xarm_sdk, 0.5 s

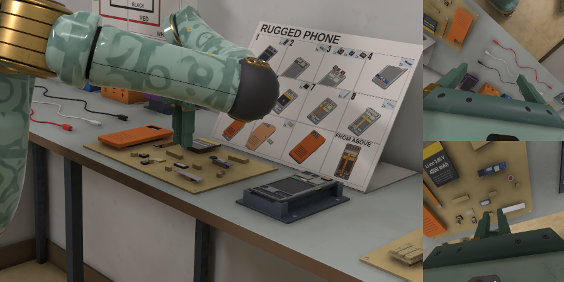R 459 -165 65, 1 0 -100, -12 -99 0, 17. L 486 241 308, 0 0 -100, -40 92 -1, 110. Camera -375 -1072 429, 68 68 -29, 71 -70 4
right.set_servo_cartesian([458.6, -165.3, 64.5, -179.8, -0.4, -7.1])
right.set_gripper_position(133)
left.set_servo_cartesian([485.5, 241.3, 307.5, -179.7, 0.0, -156.4])
left.set_gripper_position(850)

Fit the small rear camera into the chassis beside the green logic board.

right.set_servo_cartesian([423.5, -89.4, 34.1, -179.8, -0.1, -9.5])
left.set_servo_cartesian([485.5, 241.3, 307.3, -179.7, 0.0, -156.4])
